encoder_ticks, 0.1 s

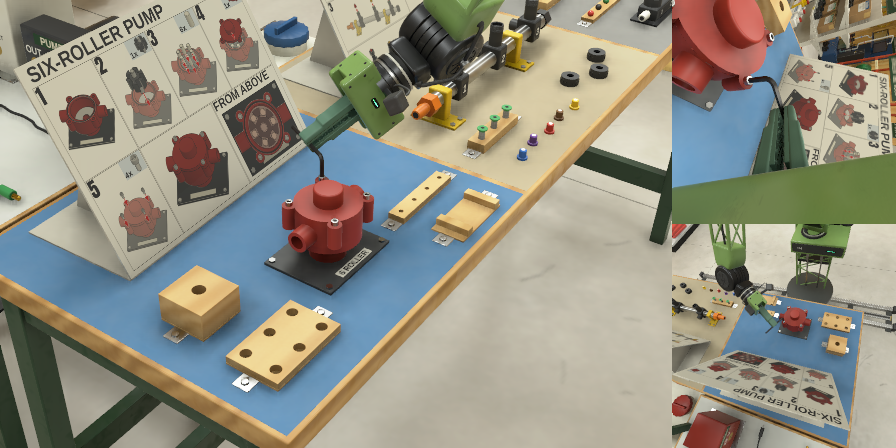R joints 14 38 115 89 57 -59, 850 17 117, 42 76 -49, 25 42 87, 4. Torso joints 586. Camera 179 902 795, 46 -66 -59, -82 -58 1
2204,2485,3362,3063,2701,1381,4,586

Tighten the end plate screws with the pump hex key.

2201,2467,3411,3181,2654,1349,0,586
